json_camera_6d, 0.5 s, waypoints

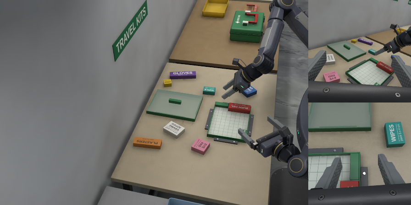R 331 -50 1666, -61 51 61, 23 -62 75, 60. L 350 81 1231, -40 -50 76, 90 -35 25, 110. Base. Camera 1117, -6 -77 -63
{"right": {"position": [0.331, -0.050, 1.666], "rotation": [-0.761, -0.596, -0.255, 0.233, -0.618, 0.751], "gripper": 0.060}, "left": {"position": [0.350, 0.081, 1.231], "rotation": [-0.144, -0.790, -0.596, 0.904, -0.351, 0.246], "gripper": 0.110}, "base": [0.000, 0.000, 0.000]}

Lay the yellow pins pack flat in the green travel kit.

{"right": {"position": [0.170, -0.118, 1.767], "rotation": [-0.745, -0.548, -0.381, 0.067, -0.630, 0.774], "gripper": 0.060}, "left": {"position": [0.350, 0.081, 1.231], "rotation": [-0.143, -0.790, -0.596, 0.904, -0.350, 0.247], "gripper": 0.110}, "base": [0.000, 0.000, 0.000]}
